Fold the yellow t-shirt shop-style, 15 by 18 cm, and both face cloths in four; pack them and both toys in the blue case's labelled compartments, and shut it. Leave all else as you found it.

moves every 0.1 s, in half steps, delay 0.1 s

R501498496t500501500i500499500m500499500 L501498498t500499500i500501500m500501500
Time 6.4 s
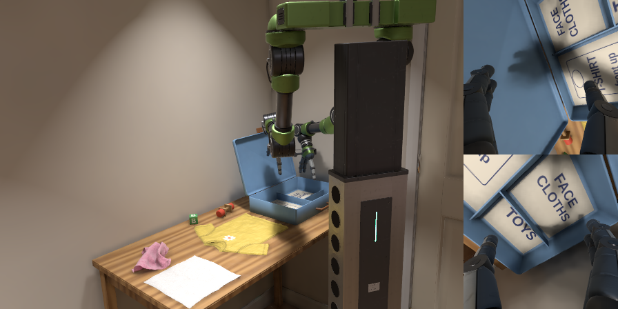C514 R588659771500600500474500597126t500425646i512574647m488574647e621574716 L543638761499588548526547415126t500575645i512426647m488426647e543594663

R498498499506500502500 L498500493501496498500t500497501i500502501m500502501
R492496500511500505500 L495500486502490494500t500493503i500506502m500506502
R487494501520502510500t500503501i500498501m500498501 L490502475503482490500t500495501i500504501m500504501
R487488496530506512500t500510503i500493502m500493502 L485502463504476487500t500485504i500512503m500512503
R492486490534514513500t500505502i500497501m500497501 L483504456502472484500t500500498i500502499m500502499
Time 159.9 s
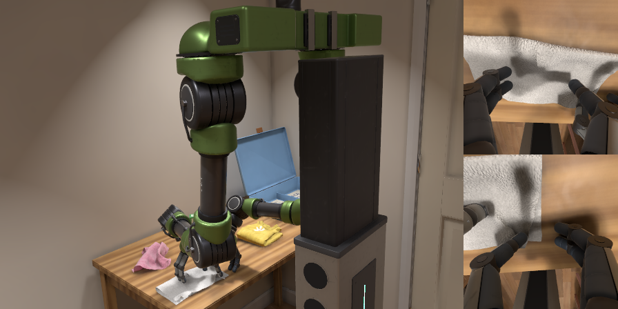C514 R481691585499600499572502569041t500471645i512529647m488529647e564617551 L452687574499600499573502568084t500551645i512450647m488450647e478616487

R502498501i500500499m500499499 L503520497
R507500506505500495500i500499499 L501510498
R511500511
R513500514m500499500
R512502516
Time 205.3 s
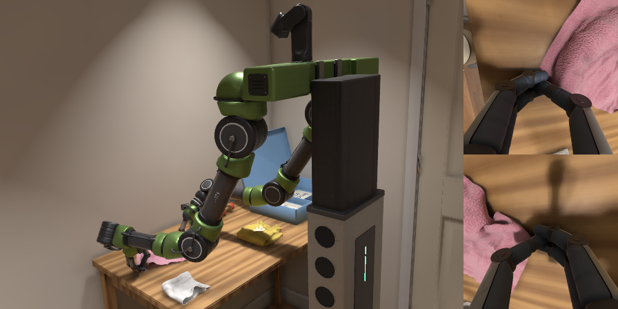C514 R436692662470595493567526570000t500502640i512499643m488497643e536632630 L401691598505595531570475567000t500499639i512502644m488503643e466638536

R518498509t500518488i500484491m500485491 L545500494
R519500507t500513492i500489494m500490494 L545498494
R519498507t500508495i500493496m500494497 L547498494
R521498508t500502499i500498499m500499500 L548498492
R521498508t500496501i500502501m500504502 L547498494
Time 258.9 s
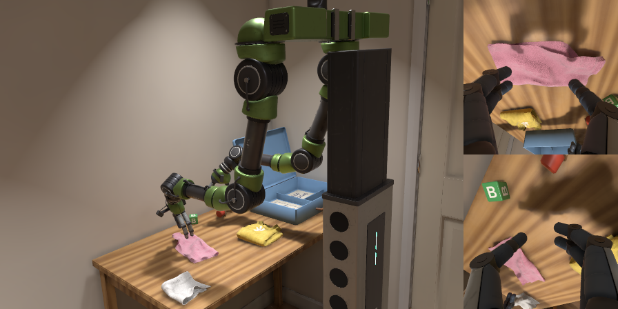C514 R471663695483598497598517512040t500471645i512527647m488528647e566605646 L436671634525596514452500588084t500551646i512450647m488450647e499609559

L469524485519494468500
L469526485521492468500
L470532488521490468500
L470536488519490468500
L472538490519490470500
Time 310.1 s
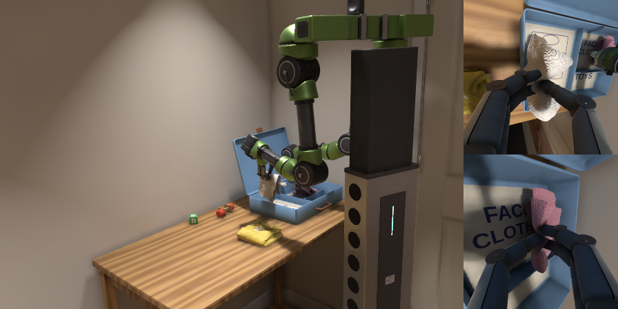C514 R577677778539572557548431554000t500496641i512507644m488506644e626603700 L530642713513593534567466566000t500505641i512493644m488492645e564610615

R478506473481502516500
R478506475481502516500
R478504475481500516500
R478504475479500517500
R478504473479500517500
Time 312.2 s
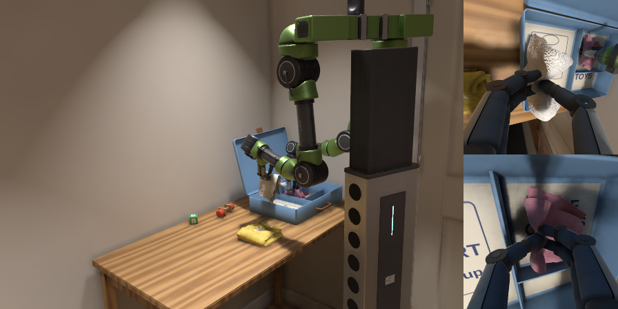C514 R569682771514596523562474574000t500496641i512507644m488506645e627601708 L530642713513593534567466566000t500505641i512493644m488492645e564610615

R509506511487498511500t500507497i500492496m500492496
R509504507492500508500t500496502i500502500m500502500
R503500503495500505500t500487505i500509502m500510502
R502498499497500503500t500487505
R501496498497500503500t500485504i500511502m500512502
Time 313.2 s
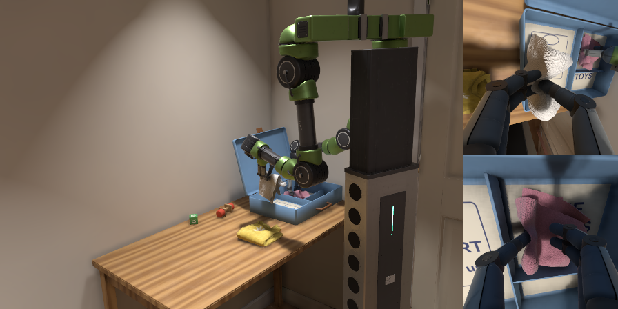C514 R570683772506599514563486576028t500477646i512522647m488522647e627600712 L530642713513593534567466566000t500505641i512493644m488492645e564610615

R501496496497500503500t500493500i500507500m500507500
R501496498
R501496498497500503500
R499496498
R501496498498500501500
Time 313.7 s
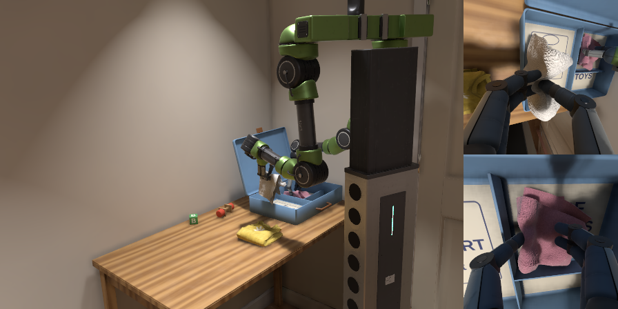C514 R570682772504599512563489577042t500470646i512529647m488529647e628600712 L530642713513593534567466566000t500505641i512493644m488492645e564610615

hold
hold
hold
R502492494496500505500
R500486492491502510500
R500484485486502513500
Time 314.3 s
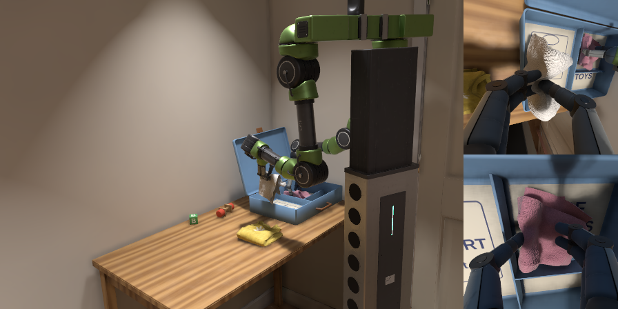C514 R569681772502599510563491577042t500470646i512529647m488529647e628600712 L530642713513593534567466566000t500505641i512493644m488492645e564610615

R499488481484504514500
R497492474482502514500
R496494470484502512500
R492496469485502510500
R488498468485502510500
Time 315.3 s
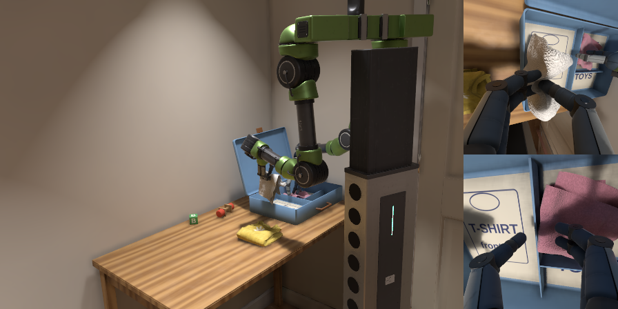C514 R565680760484598488565520573042t500470646i512529647m488529647e630600712 L531642713513593534567466566000t500505641i512493644m488492645e564610615

R488480484502502499500
R491468487508500494500
R496466491511500491500
R499464496511500489500
R502466499514500487500
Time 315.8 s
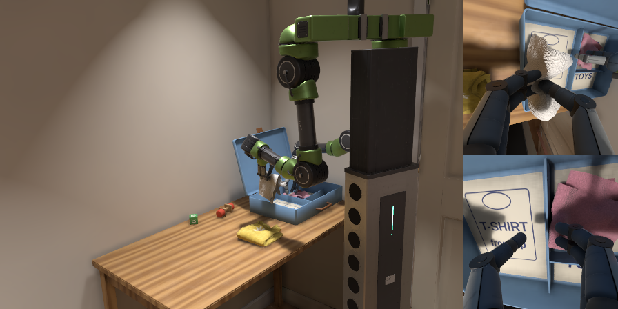C514 R563675758486599491566516574042t500470646i512529647m488529647e631602707 L531642713513593534567466566000t500505641i512493644m488492645e564610615

R505466504514500485500
R507468504514500485500
R509474507511502489500
R507480504510502492500
R506488502505500495500
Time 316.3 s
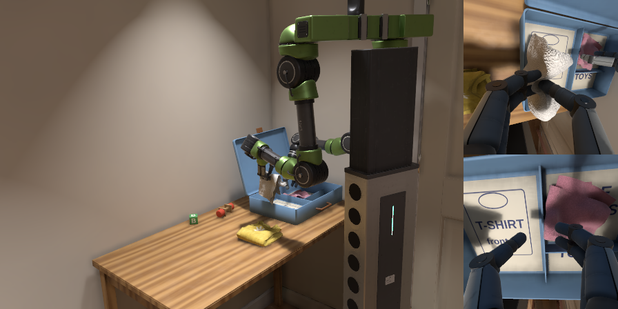C514 R564669759496600500567502574042t500470646i512529647m488529647e631604704 L530642713513593534567466566000t500505641i512493644m488492645e564610615

hold
hold
hold
R510484492503504503500 L501498502
R518470486506510508500 L505498505502502499500
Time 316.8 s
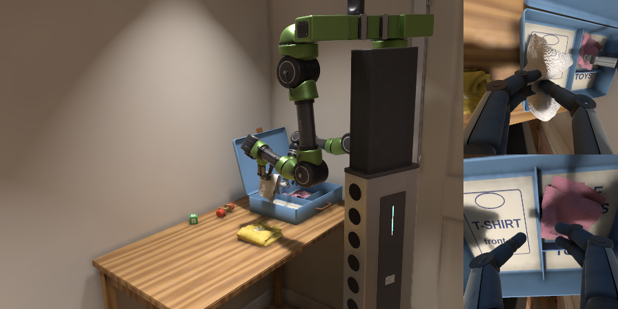C514 R564668759497600503567500574042t500470646i512529647m488529647e632604704 L530642713513593534567466566000t500505641i512493644m488492645e564610616

R534452476509516513500 L509496513
R542446468510520515500 L514496518505504497500
R552446462512524518500 L517496528507504498500
R555454459512526518500 L522496535507504496500
R560462456509526519500 L527496545508502494500
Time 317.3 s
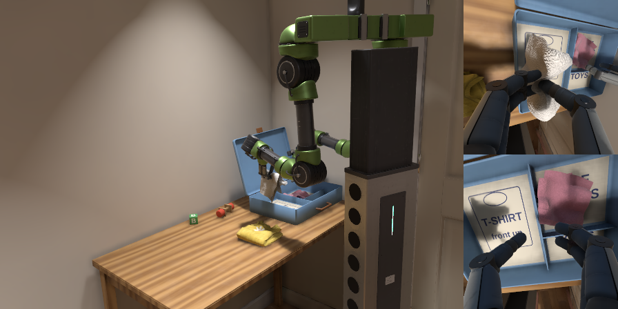C514 R573657753487598512578503563042t500470646i512529647m488529647e645610689 L533642718516592537568463564000t500505641i512493644m488492645e562611617

R565470453509524519500 L533496553511500491500
R570474451509524521500 L539496563511500489500
R570476449509526521500 L543496570511500489500
R570480449509526521500 L550496576511500489500
R565482452509526521500 L552498576511498491500
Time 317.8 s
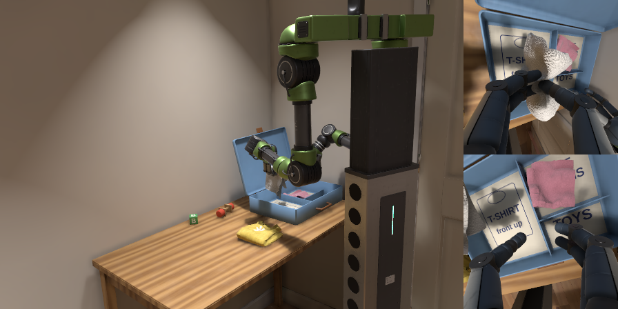C514 R587651743475595521587512548042t500470646i512529647m488529647e660611666 L541641732523587543565453560000t500505641i512493644m488492645e558611622

R557488458509524521500 L554498575511498491500
R550490462507524519500 L553498573511500489500
R542494468505518514500 L554500569511500489500
R534494474504514509500 L552500566511500489500
R529494477502508507500 L553502564511500491500
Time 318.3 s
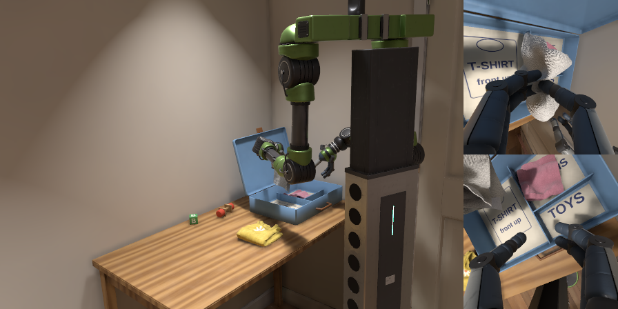C514 R597649736468590530591521535042t500470646i512529647m488529647e667606647 L553641748529582550560444557000t500505641i512493644m488492645e554611629

R527496478500508506500 L553502564511498491500
R526496480500506506500 L553506564511498491500
R524496482500508506500 L555506563511498489500
R521496483500506506500 L553508562509500488500
R519498484500508506500 L554510560509500490500
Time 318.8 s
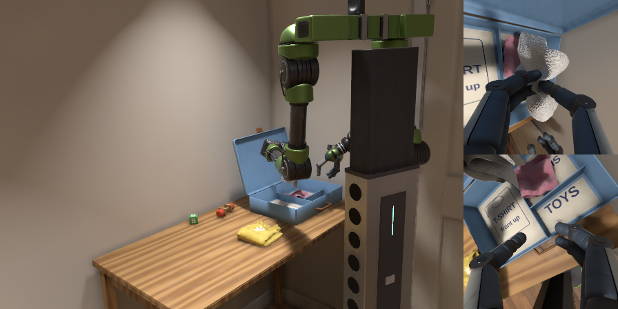C514 R603648732465588532592526530042t500470646i512529647m488529647e668603638 L565642763535575556555435553000t500505641i512493644m488492645e553611638

R516498486500506506500 L554512560509500490500
R513498489501506504500 L553514558511498491500
R509498490501504502500 L551518557509498488500
R507500491501504502500 L549522555509498488500
R507500491 L550532553507498489500
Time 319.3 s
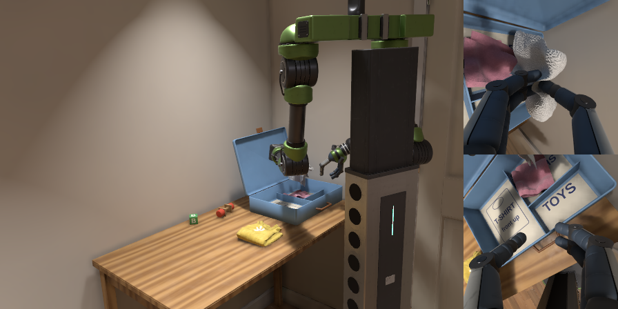C514 R605648730464587534592528526042t500470646i512529647m488529647e668600633 L576646777540568561549428549000t500505641i512493644m488492645e553609649

R506500493 L546540550507498489500
L539538540507498491500
L527530528506498493500
L517516515
hold
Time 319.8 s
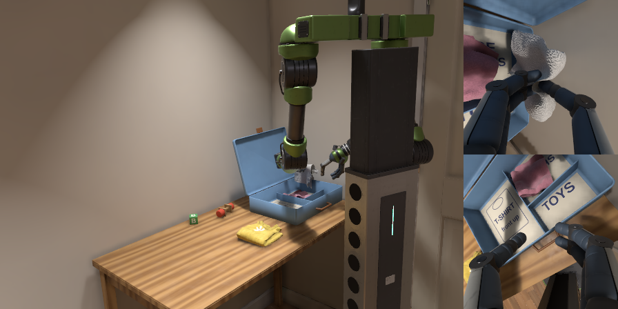C514 R606648730463586534592529526042t500470646i512529647m488529647e667600632 L584653785543563564544423546000t500505641i512493644m488492644e554606659

hold
hold
hold
hold
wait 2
L503502503499502498500
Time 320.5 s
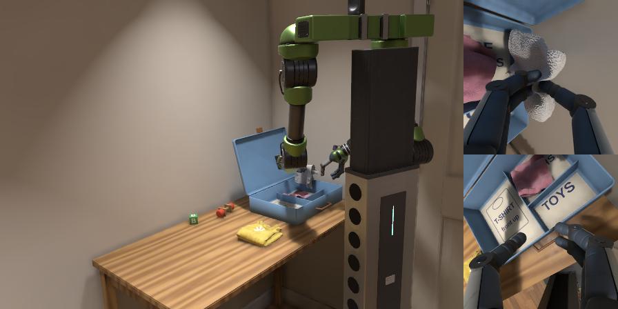C514 R606648730463586534592529526042t500470646i512529647m488529647e667600632 L584653785543563564544423546000t500505641i512493644m488492644e554605659

L508506510499502496500
L512512518498504491500
L513518522498506491500
L511524520498508491500
L506528514498506493500
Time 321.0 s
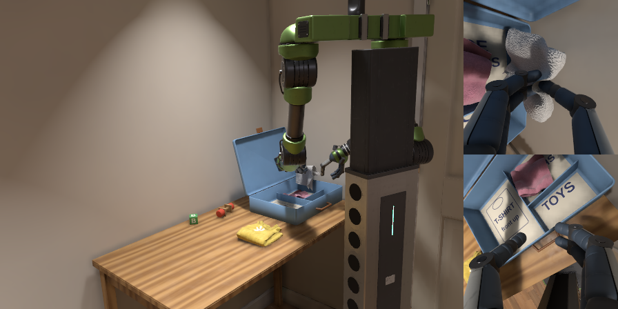C514 R606648730463586534592529526042t500470646i512529647m488529647e667600632 L586657789549562562542421546000t500505641i512493644m488492644e554602667

L504530507500504494500
R501498496 L501532502501504496500
L500528500
L500522500
L501512498
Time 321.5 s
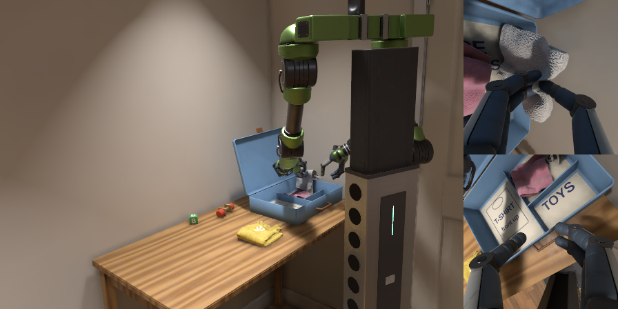C514 R606648729463586534592529526042t500470646i512529647m488529647e667600632 L587663791552560561541420544000t500505641i512493644m488492644e553597676

L501506498
hold
hold
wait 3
L497504495
L494512490
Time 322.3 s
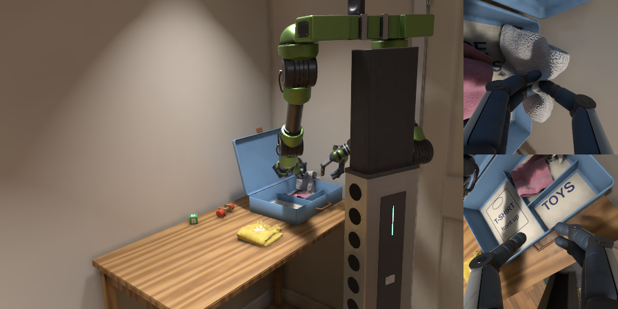C514 R606648729463586534592529526042t500470646i512529647m488529647e667600632 L587664791552560560541420544000t500505641i512493644m488492645e553597677

L490520485498500501500
L484524481497500503500
L481524478495500505500
L480524476494502507500
L480520476493502509500
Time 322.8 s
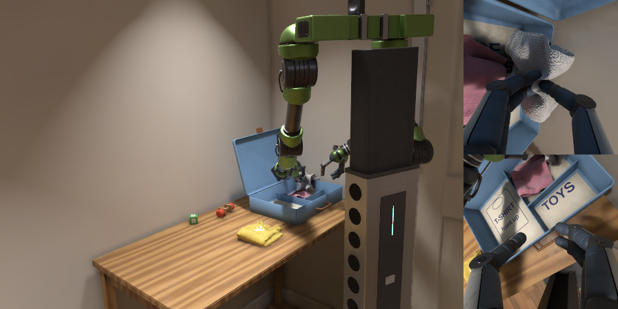C514 R606648729463586534592529526042t500470646i512529647m488529647e667600632 L584669787551563559543423546000t500505641i512493644m488492645e552597676

L478518475493502509500
L476518473491500510500
L474516472491500510500
L477514471491500510500
L477512471489500511500
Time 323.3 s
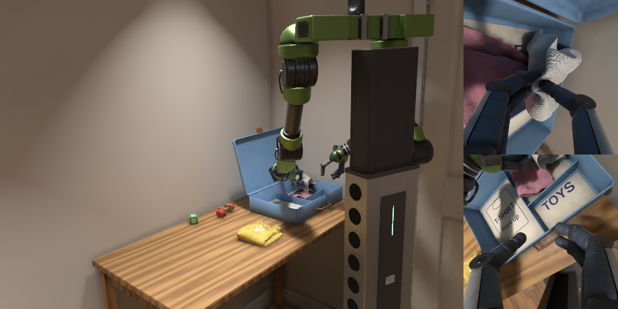C514 R606648729463586534592529526042t500470646i512529647m488529647e667600632 L578674782546570554549429551000t500505641i512493644m488492645e551601670

L477512471486500515500
L476510473483500516500
L474510472481500518500
L474510472480500519500
L474510472480500519500
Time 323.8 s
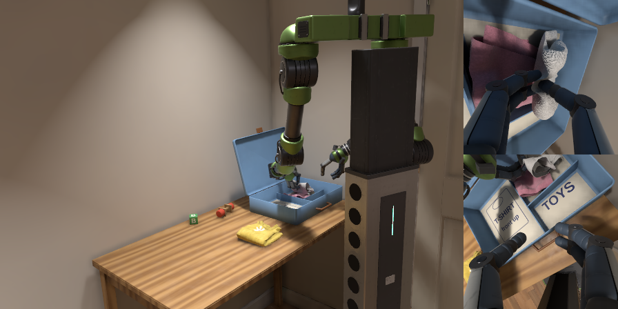C514 R606648729463586534592529526042t500470646i512529647m488529647e667600632 L573677775537581544556442559000t500505641i512493644m488492645e551604663

L476508475480500519500
L479506478483500516500
L484504481486500513500
hold
hold
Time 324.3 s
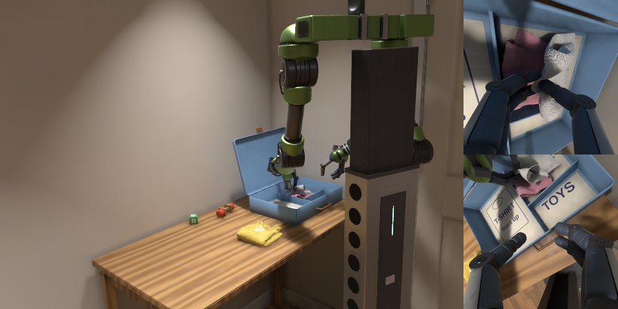C514 R606648729463586534592529526042t500470646i512529647m488529647e667600632 L569678771528590534562456565000t500505641i512493644m488492645e551605660

hold
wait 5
L501500498498500501500
L499504496495500505500
L500508494491500510500
L502514492488500513500
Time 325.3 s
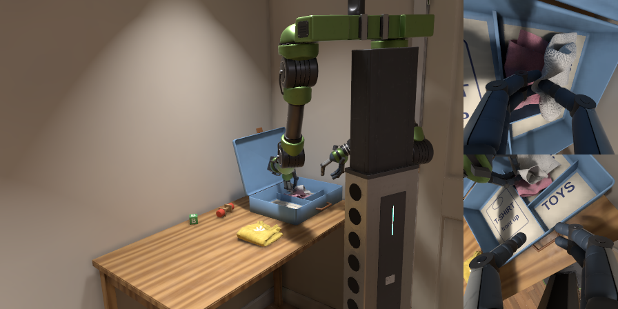C514 R606648729463586534592529526042t500470646i512529647m488529647e667600632 L568679771526591532563458566000t500505641i512493644m488492645e552605661

L505514495483498516500t500484491i500515493m500516493
L507514498480498519500t500498500i500503499m500504499
L508510500481500518500t500509504i500494502m500495502
L506508502483500516500t500513504i500491502m500491501
L504502501489500511500t500515504i500489502m500489501
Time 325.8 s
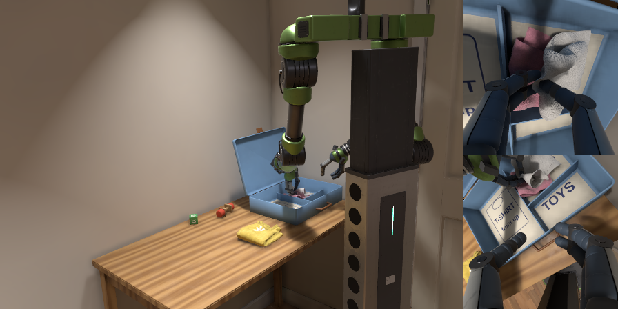C514 R606648729463586534592529526042t500470646i512529647m488529647e667600632 L569682770515597521567475570001t500509643i512490645m488490646e554603666

L502498501492500508500t500508502i500494501m500494501
L501494498494500507500t500505500i500495500m500495500
L501494498492500506500t500503500i500496500m500496500
L501494498492500506500t500504500i500495500m500495500
L501494498492500506500i500496500
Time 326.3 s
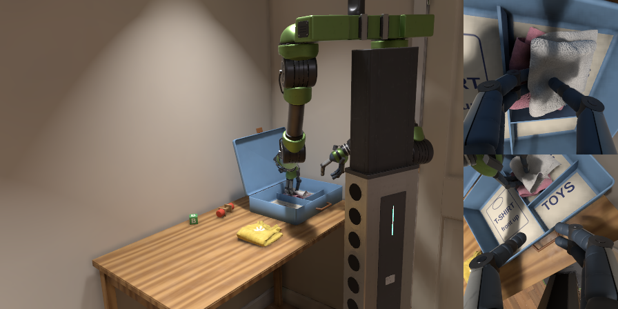C514 R606648729463586534592529526042t500470646i512529647m488529647e667600632 L569682770509599514568484572024t500521646i512480646m488480646e555601668

L501494498494500507500t500505500i500495500m500495500
L502494499494500507500
L500494500493500509500t500505500i500495500m500495500
L501494498493500509500
L501494498492500506500
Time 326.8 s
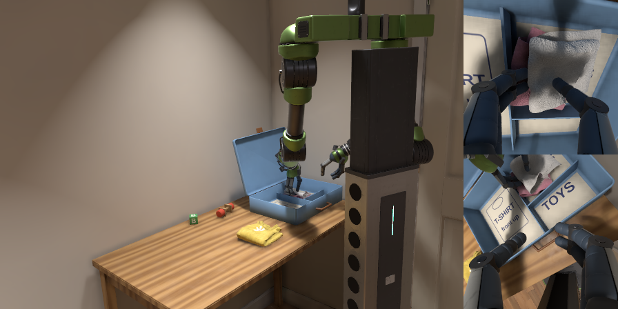C514 R606648729463586534592529526042t500470646i512529647m488529647e667600632 L570681770503600509568491572037t500527646i512474647m488474647e556600671

L501494498494500507500
hold
L501496498
hold
hold
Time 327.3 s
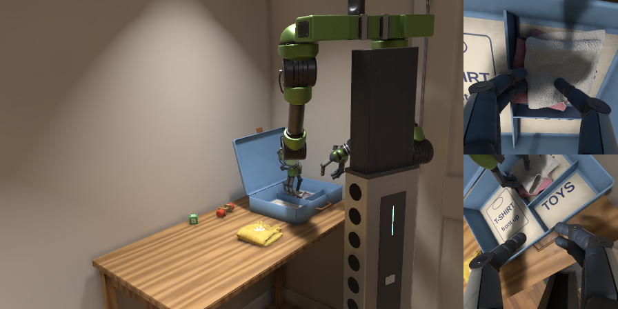C514 R606648730463586534592529526042t500470646i512529647m488529647e667600632 L570681770500600506569496573039t500529646i512472647m488472647e556600672

hold
hold
L499486496
L496472493501500502500
L494454486505500504500
L491446479510498503500
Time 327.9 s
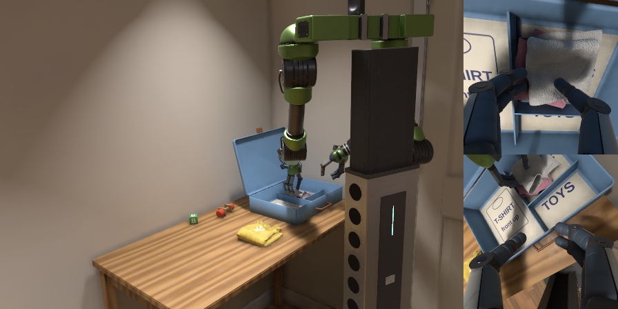C514 R606648730463586534592529526042t500470646i512529647m488529647e667600632 L569677770499600507569496573039t500529646i512472647m488472647e556601669

L489442472515500500500
L487442465517500498500
L484444460521500498500
L484446454522500496500
L483450448524500494500
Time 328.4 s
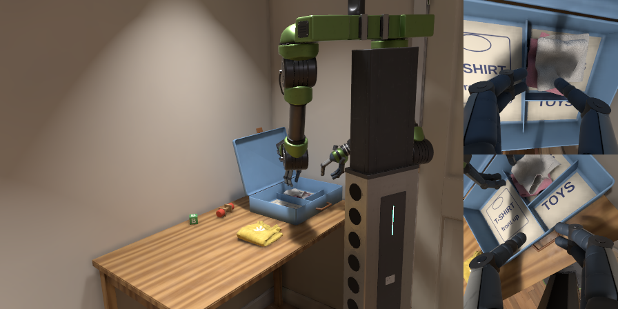C514 R606648729463586534592529526042t500470646i512529647m488529647e667600632 L566664763500598520568486572039t500529646i512472647m488472647e555608653

L484452446522500494500
L487464451519500497500
L490472462515500498500
L494486478
hold
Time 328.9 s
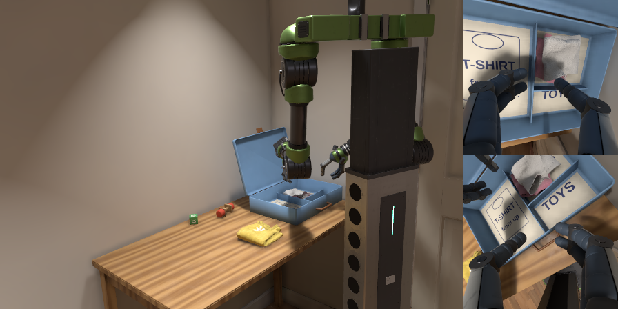C514 R606648729463586534592529526042t500470646i512529647m488529647e667600632 L564657754502594533568474569039t500529646i512472647m488472647e555611637

hold
hold
hold
R495490503 L486494482t500501500i500499500m500499500
R490480508501500502500 L469490462498496499500t500503500i500497500m500497500
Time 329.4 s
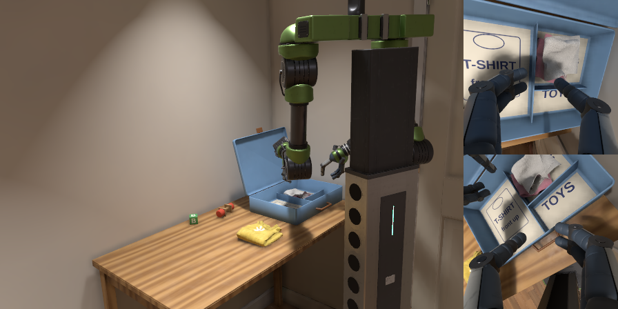C514 R606648730463586534592529526042t500470646i512529647m488529647e667600632 L563657753502594533568474569040t500529646i512472647m488472647e555611637

R482466514503502505500 L446486440497492497500
R476458518502504507500 L431484427497490497500t500503500i500497500m500497500
R473452522504504507500 L422484421497490497500t500503500i500497500m500497500
R475450524504504507500 L419486418496490499500t500504500i500496500m500496500
R475450524504504507500 L418488420494490498500
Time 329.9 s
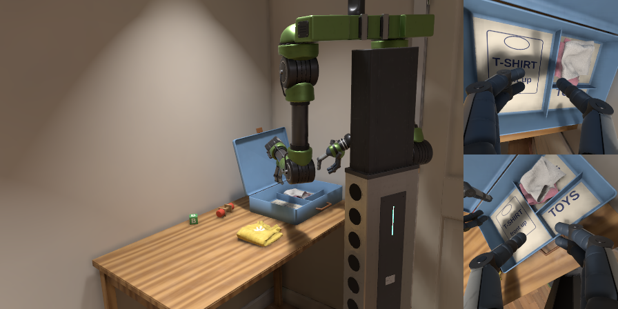C514 R601639734461584537591532524042t500470646i512529647m488529647e668602637 L549654739502595531563474573048t500533646i512468647m488468647e556611625

R475450524504504507500 L418488421494488498500t500503500i500497500m500496500
R473452524504504507500 L419490424495488496500t500503500i500497500
R473452524504502507500 L419494424495488496500t500503500i500497500m500497500
R475452524504502507500 L421496426496488499500
R475450522504502507500 L418498430496486499500
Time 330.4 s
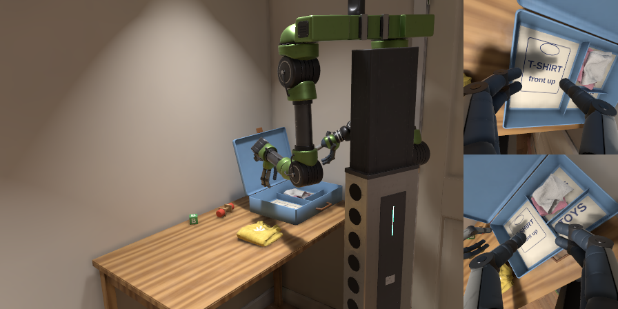C514 R595629739457581540590536523042t500470646i512529647m488529647e668604643 L531652722502596528556475579057t500538646i512464647m488464647e561611617

R475450522504504507500 L415500433496484499500
R475450522504504507500 L407502437497480497500
R475450524504502509500 L401504446497480497500
R475450524504502509500 L395504452497478497500
R475452524502502507500 L389506459497480497500
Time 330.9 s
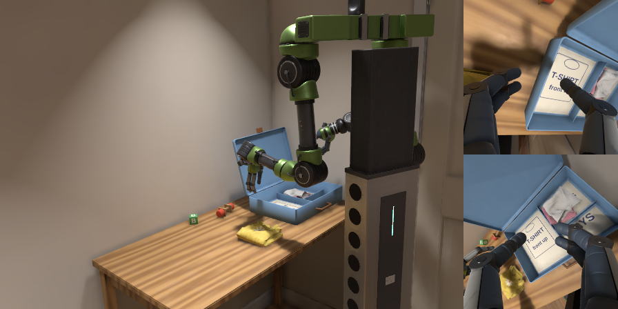C514 R589618745453577543588541522042t500470646i512529647m488529647e666607650 L511652709501596527544476587057t500538646i512464647m488463647e563611619

R475452524502504507500 L386508462497478497500
R475450524504504507500 L384510468496480499500
R477450525504502507500 L387510473496480499500
R477450523504502507500 L390510478496480499500
R477450523504502507500 L391510481497478497500
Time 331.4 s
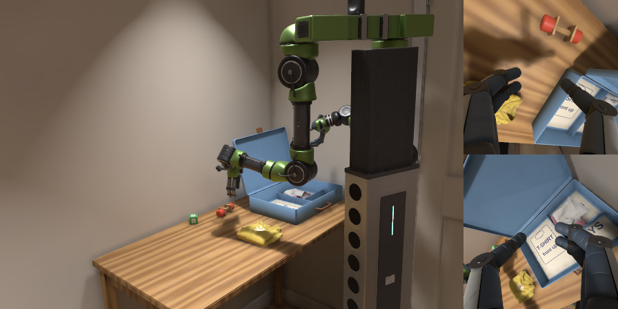C514 R584608751450574546587545521042t500470646i512529647m488529647e663609659 L486655703499597525529477593057t500538646i512464647m488463647e554611627

R477450523504504507500 L392512487499476498500
R477450523504502509500 L390516493498474499500
R477450523504502509500 L385522502500472500500
R477450525504502507500 L384528508500472500500
R477450525504504507500 L387536512500472500500
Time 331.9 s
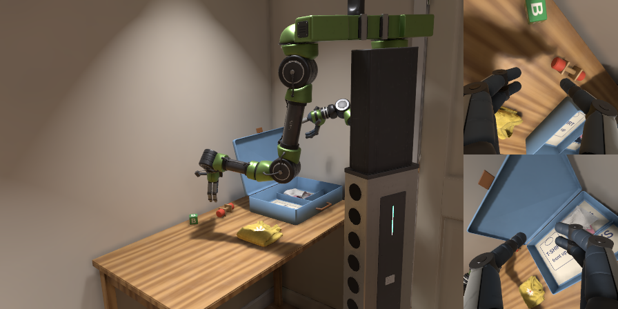C514 R578597756447570549584549521042t500470646i512529647m488529647e659611668 L461659702497597523510477597057t500538646i512464647m488463647e539609634

R479450525504504507500 L394542515500472500500
R479450523504502507500 L408550516500474500500
R480452521504502507500 L425556515500478500500
R483458518504502507500 L449558511499486502500
R488468513 L471552507
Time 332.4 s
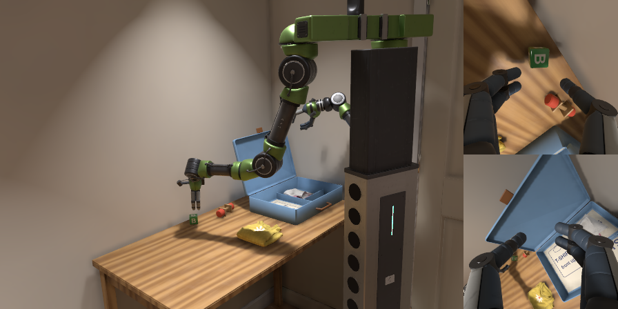C514 R573587761445565552582553521042t500470646i512529647m488529647e654611677 L441671705494597522493477597057t500538646i512464647m488463647e524605641

R496482507 L489534503
hold
hold
hold
R502498499
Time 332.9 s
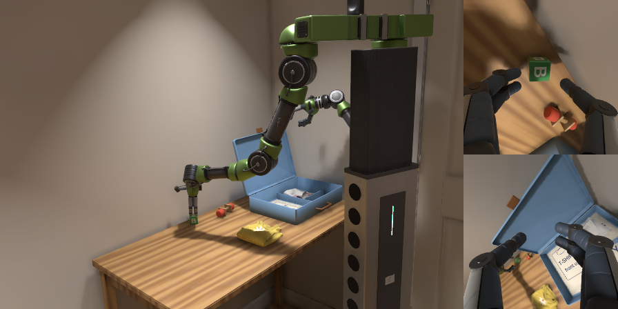C514 R572584762444564552582554521042t500470646i512529647m488529647e653611679 L440675706493597522493477597057t500538646i512464647m488463647e522604642

hold
L500502500
L499508498500498500500
L499518498
L499526496
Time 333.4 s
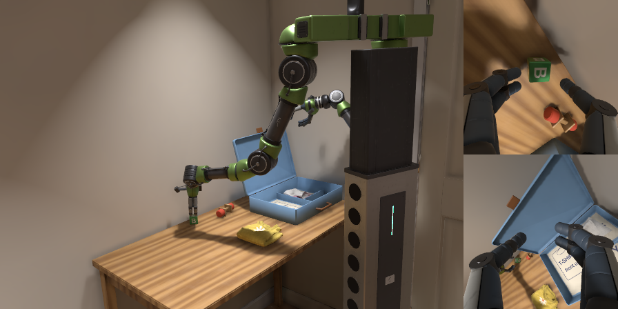C514 R572584763444564552582554521042t500470646i512529647m488529647e652611679 L439677706493597522492477597057t500538646i512464647m488463647e521603642

L497532497500498500500
L499534498
L498534499500498500500t500497499i500502500m500502500
L499534504t500492498i500506499m500506499
L499530504t500496500i500503500m500503500
